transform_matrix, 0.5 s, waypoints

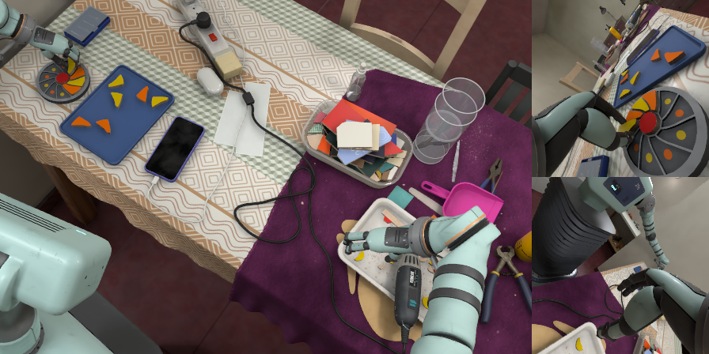R 550 -275 171, 1 12 -99, -45 89 11, 61, tips 12 3 105, 18 76 105, 3 76 105. L 536 520 26, 19 -13 -97, -54 82 -21, 6, tips 13 -27 104, 13 -54 105, 5 -37 57. Base. Camera 134 -292 1155, 38 23 -90, 63 -77 7
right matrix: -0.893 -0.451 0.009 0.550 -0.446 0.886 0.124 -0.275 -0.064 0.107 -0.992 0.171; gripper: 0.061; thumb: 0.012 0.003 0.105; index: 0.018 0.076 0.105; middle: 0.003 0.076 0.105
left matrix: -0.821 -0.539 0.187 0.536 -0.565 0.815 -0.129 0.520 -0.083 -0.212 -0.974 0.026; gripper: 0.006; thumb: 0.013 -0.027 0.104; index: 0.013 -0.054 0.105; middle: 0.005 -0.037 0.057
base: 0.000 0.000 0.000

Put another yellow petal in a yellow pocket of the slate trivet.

right matrix: -0.893 -0.451 0.011 0.549 -0.446 0.886 0.125 -0.275 -0.066 0.106 -0.992 0.171; thumb: 0.012 0.002 0.105; index: 0.018 0.077 0.105; middle: 0.004 0.076 0.105
left matrix: -0.827 -0.534 0.179 0.536 -0.558 0.820 -0.130 0.520 -0.077 -0.207 -0.975 0.024; gripper: 0.004; index: 0.013 -0.052 0.105
